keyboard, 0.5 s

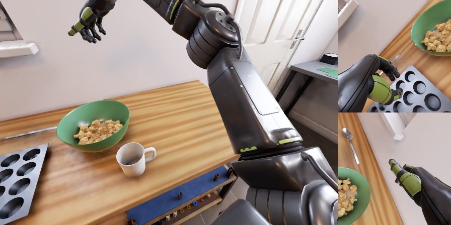R -224 114 489, -1 100 1, -89 -1 45, 0, tips 64 96 80, 23 81 105, 5 84 111, -13 78 105, -32 69 91. L -468 273 221, 1 100 -1, 17 -1 -99, 24, tips 15 -27 124, 24 -66 125, 6 -66 125, -10 -40 66, -21 -39 59. Base. Head -34 39. Camera 441, 0 63 78, 100 0 0

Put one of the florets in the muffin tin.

R> d3 r6 q1 L> r1 w1 x1 thumb -1 3 2 index 0 -3 2 middle 0 -2 2 ring 0 0 1 little 0 0 2
